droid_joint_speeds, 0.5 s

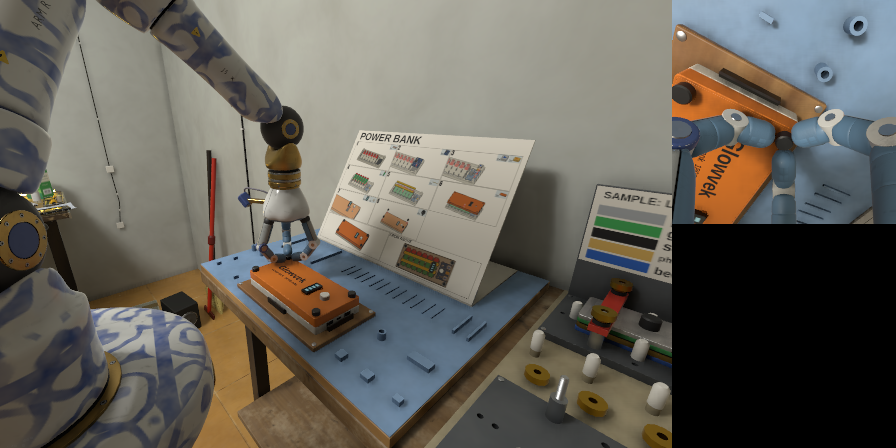R joints -66 32 -45 115 33 46 -9, 416 203 903, -1 1 -100, 98 17 -1, 15, tips 0 -16 132, 13 7 132, -14 8 132. Torso joints 529. Base. Camera 197 -349 1184, 48 81 -33, 86 -51 -1

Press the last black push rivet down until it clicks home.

[-0.05, -0.04, -0.04, -0.01, -0.06, 0.02, 0.06, 0.98, 0.000, 0.015, 0.000, -0.013, -0.006, 0.000, 0.013, -0.006, 0.000, 0.000, 0.000, 0.000, 0.000]
